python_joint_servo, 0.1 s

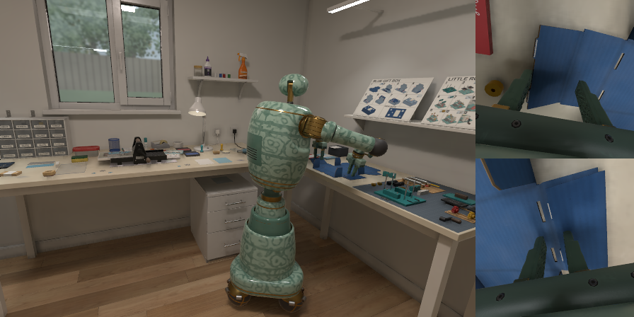R joints 81 35 -87 94 107 -86 84, 509 -121 21, 2 23 -97, -2 -97 -23, 26. L joints 86 40 -88 94 112 -99 84, 514 194 47, 0 -5 -100, -1 -100 5, 62. Torso joints 302. Base. Camera -795 -1231 501, 40 88 -26, 91 -40 4
right.servo_j([1.416, 0.616, -1.515, 1.633, 1.861, -1.497, 1.460])
right.gripper.move(0.026)
left.servo_j([1.506, 0.701, -1.541, 1.646, 1.958, -1.724, 1.462])
left.gripper.move(0.062)
torso.move(0.302)
base.move(0.000, 0.000, 0.000)

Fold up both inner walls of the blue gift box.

right.servo_j([1.399, 0.613, -1.508, 1.622, 1.856, -1.475, 1.438])
right.gripper.move(0.025)
left.servo_j([1.517, 0.709, -1.497, 1.659, 2.015, -1.695, 1.434])
left.gripper.move(0.043)
